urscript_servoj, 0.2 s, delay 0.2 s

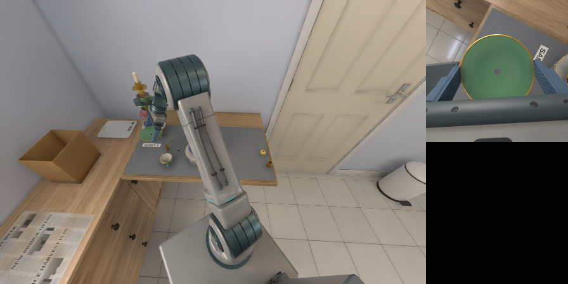R joints -1 33 -4 92 37 62 69, 610 88 1031, 1 49 -87, 100 -2 0, 104. Torso joints 542. Base. Head -31 48. Camera -9 109 1553, 58 -35 -74, -52 -86 0
servoj([-0.0088, 0.5740, -0.0694, 1.5980, 0.6381, 1.0828, 1.2026])
rq_move(15)
set_torso([0.542])
set_base([0.000, 0.000, 0.0000])
set_head([-0.5413, 0.8308])

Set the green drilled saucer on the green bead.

servoj([0.0572, 0.4435, -0.0944, 1.5419, 0.5659, 1.3138, 1.1790])
rq_move(35)
set_head([-0.5392, 0.8311])
